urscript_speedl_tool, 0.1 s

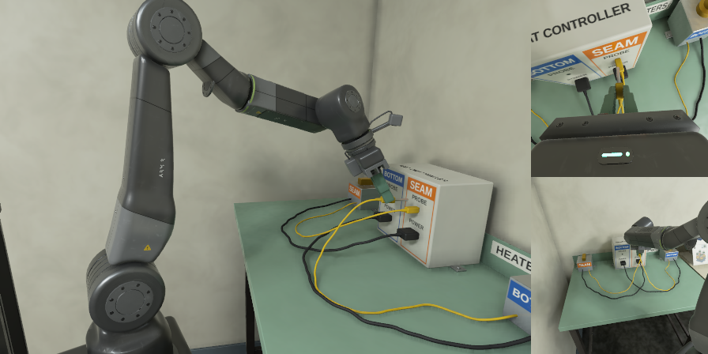R 270 205 668, 50 86 -3, -5 0 -100, 13. Camera 355, 0 24 97, 100 0 0

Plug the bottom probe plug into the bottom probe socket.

speedl(in_tool([-0.044, -0.213, -0.031, 0.31, -0.03, -0.51]), a=5)
rq_move(255)
